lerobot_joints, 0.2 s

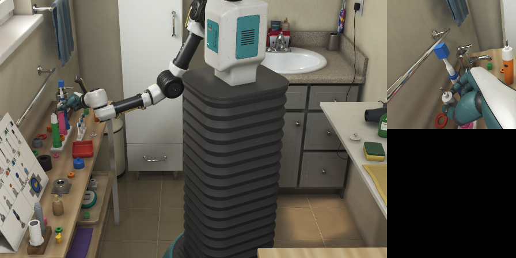R joints 18 9 62 -60 -59 159, 559 -454 143, 79 -35 -50, -41 -91 0, 9, tips 15 30 124, 16 63 125, 7 45 63, -10 43 56, -22 42 51. Torso joints 426. Base. Camera 944 1603 1040, -40 -80 -44, -90 44 0
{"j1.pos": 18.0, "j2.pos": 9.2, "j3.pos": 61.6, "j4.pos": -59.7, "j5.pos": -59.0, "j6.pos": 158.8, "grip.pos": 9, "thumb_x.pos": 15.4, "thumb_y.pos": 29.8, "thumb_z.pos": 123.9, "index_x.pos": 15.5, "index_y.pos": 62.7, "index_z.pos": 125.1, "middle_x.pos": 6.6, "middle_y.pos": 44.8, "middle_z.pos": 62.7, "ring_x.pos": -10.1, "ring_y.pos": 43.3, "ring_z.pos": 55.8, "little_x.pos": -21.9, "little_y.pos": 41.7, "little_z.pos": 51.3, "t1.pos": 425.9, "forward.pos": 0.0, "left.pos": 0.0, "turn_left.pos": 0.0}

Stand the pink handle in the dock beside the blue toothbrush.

{"j1.pos": 18.0, "j2.pos": 9.2, "j3.pos": 61.6, "j4.pos": -59.7, "j5.pos": -59.0, "j6.pos": 158.7, "grip.pos": 0, "thumb_x.pos": 14.9, "thumb_y.pos": 28.8, "thumb_z.pos": 123.9, "index_x.pos": 15.5, "index_y.pos": 63.3, "index_z.pos": 125.2, "middle_x.pos": 6.6, "middle_y.pos": 44.3, "middle_z.pos": 63.0, "ring_x.pos": -10.4, "ring_y.pos": 42.7, "ring_z.pos": 55.9, "little_x.pos": -21.3, "little_y.pos": 41.0, "little_z.pos": 51.5, "t1.pos": 425.9, "forward.pos": 0.0, "left.pos": 0.1, "turn_left.pos": 0.0}
